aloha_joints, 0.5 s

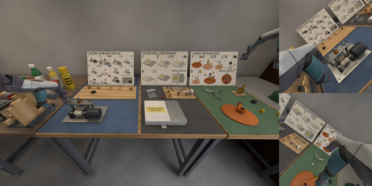R joints 105 78 -32 92 -100 91 -172, 682 -629 305, 0 0 -100, 100 0 0, 119, tips 21 -14 152, 30 130 154, 6 130 155. L joints 126 84 -83 120 80 -58 21, 673 392 106, 5 -1 -100, -95 32 -6, 27, tips 22 -24 153, 23 -87 154, 8 -54 92. Torso joints 285. Base. Head -5 34. Camera 263 -7 431, 82 -6 -57, -8 -100 0
[2.193, 1.464, -1.450, 2.095, 1.391, -1.009, 0.369, 0.22, 0.022, -0.024, 0.153, 0.023, -0.087, 0.154, 0.008, -0.054, 0.092, 1.835, 1.370, -0.558, 1.605, -1.740, 1.590, -3.002, 1.00, 0.021, -0.014, 0.152, 0.030, 0.130, 0.154, 0.006, 0.130, 0.155, 0.285, 0.000, 0.000, 0.000, -0.079, 0.601]

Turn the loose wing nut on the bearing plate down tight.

[2.242, 1.394, -1.503, 2.068, 1.356, -1.015, 0.428, 0.25, 0.022, -0.023, 0.153, 0.021, -0.094, 0.155, 0.008, -0.055, 0.092, 1.835, 1.371, -0.557, 1.605, -1.739, 1.591, -3.003, 1.00, 0.021, -0.014, 0.152, 0.030, 0.130, 0.154, 0.006, 0.130, 0.155, 0.285, 0.000, 0.000, 0.000, -0.082, 0.600]
